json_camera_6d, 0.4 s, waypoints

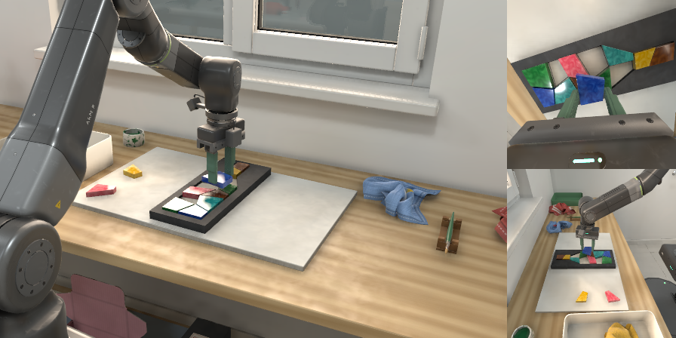R -73 10 1265, -3 92 40, 60 -30 74, 46. Base. Camera 605, 3 -91 -41
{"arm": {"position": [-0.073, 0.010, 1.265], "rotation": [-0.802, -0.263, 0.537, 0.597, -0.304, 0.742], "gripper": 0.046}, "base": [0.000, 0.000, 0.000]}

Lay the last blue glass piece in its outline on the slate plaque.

{"arm": {"position": [-0.101, 0.005, 1.300], "rotation": [-0.974, -0.116, 0.194, 0.224, -0.390, 0.893], "gripper": 0.036}, "base": [0.000, 0.000, 0.000]}
